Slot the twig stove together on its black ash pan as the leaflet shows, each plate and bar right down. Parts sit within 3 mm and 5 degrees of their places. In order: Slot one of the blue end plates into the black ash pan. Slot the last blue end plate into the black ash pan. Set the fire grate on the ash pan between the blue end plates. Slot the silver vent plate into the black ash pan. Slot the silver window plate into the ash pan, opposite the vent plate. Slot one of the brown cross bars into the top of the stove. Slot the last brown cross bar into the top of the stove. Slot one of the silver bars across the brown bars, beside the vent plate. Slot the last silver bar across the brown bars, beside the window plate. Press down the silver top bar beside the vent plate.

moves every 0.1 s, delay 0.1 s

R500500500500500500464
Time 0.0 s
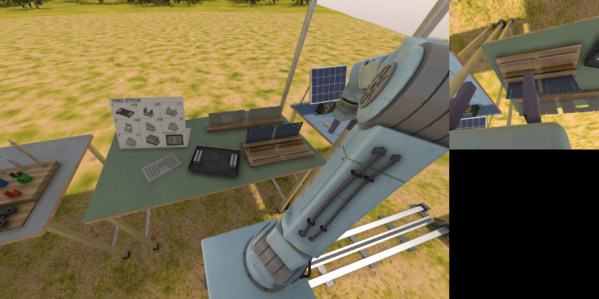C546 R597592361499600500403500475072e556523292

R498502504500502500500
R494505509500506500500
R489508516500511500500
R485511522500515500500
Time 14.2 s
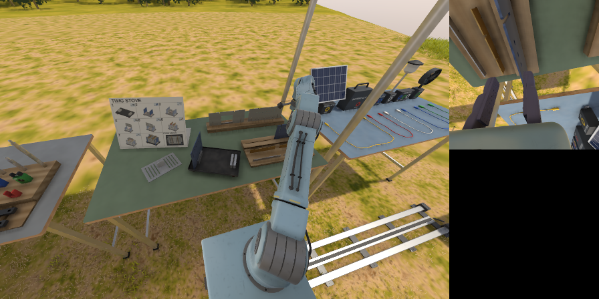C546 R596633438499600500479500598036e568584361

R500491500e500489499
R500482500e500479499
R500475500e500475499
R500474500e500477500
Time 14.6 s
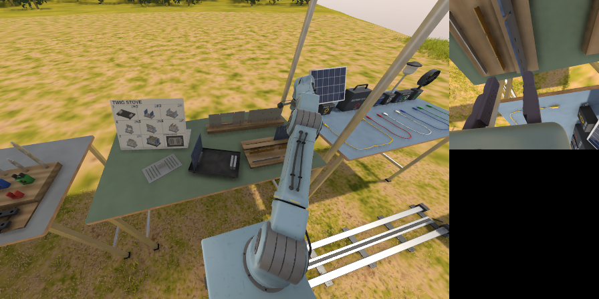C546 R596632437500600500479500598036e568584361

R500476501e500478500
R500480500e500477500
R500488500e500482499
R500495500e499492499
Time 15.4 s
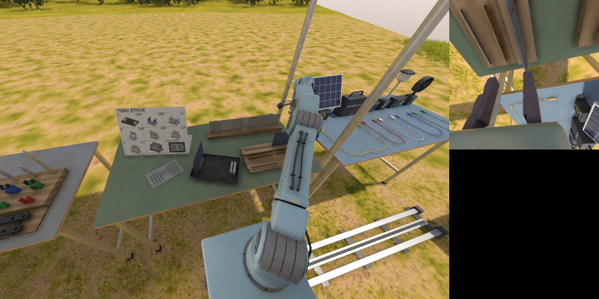C546 R596633438500600500479500598036e569584361

R500507501
R500516502500500499500
R500527504
R500533504
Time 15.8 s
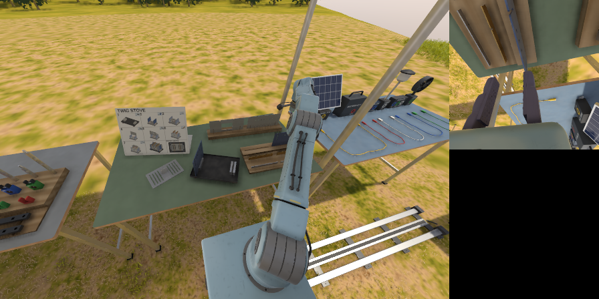C546 R596636438500600500479500598036e569585361

R500528503
R500518501501500500500
R500508500
hold
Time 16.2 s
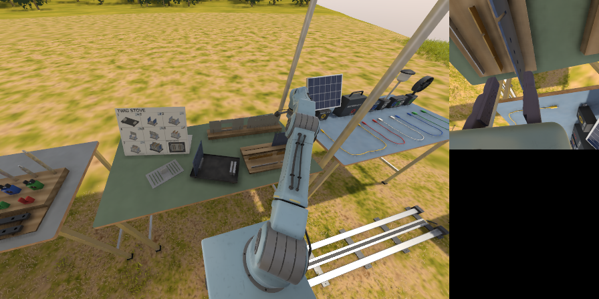C546 R596648439500600500479500598036e569588362

hold
hold
R499508497500500500487
R499516494
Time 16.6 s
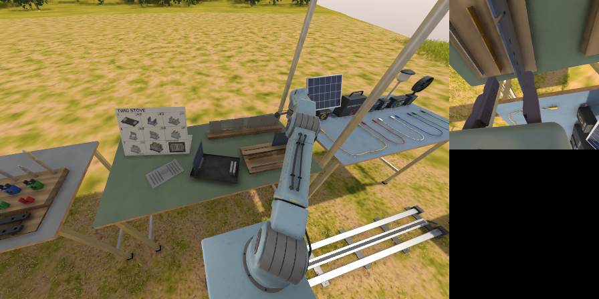C546 R595650439500600501479500598036e569587362

R500521494
R501521496
R502518495
R502511493
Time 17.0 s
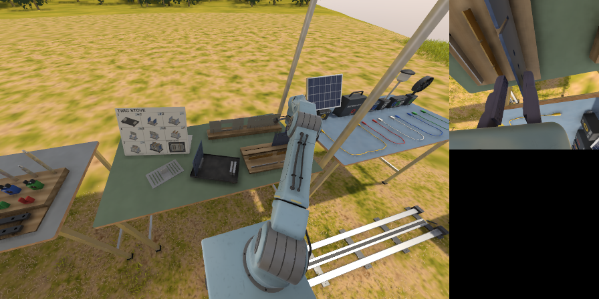C546 R595658437500600500479500598023e570587361

R501504495
R500501498
R500500500499500501500
R500500500499500501477
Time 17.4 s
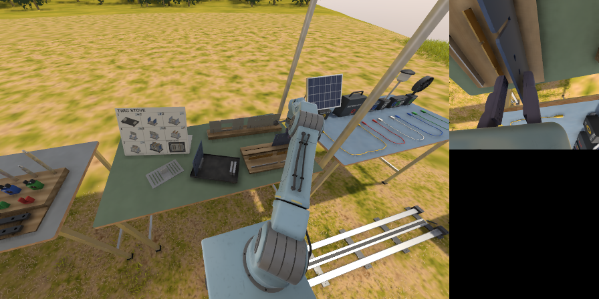C546 R596660435500600500479500598023e571585360

R500500500500500500500
hold
hold
hold
